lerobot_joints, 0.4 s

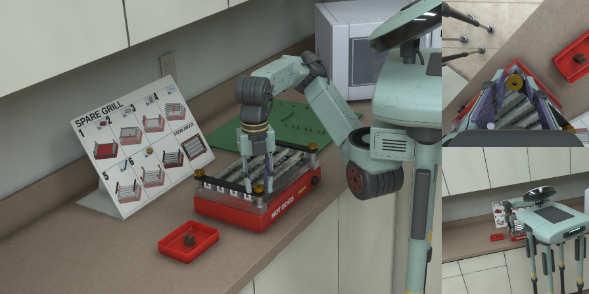R joints 49 118 -56 125 -47 98 147, 489 137 136, 0 0 -100, 86 51 0, 36. Torso joints 615. Base. Camera 32 1466 894, 35 -84 -42, -93 -35 -7
{"j1.pos": 49.3, "j2.pos": 118.3, "j3.pos": -55.6, "j4.pos": 124.8, "j5.pos": -47.1, "j6.pos": 98.0, "j7.pos": 147.1, "grip.pos": 30, "t1.pos": 615.4, "forward.pos": 0.0, "left.pos": 0.0, "turn_left.pos": 0.0}

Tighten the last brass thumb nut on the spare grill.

{"j1.pos": 46.0, "j2.pos": 114.0, "j3.pos": -54.4, "j4.pos": 124.9, "j5.pos": -49.2, "j6.pos": 101.8, "j7.pos": 133.3, "grip.pos": 30, "t1.pos": 615.8, "forward.pos": 0.0, "left.pos": 0.0, "turn_left.pos": 0.0}
